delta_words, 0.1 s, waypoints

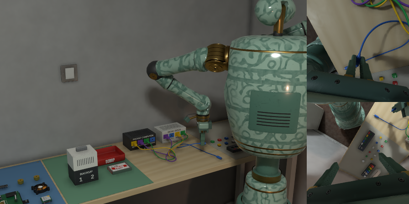R 532 446 1806, 0 100 0, -96 0 27, 110. L 243 730 1740, 1 100 0, 1 0 100, 12. Base. Camera 812, 0 28 96, 100 1 0

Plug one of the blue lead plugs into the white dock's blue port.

R right 0 L left 39 down 2 away 52 ccw 42 close 12 B500500500
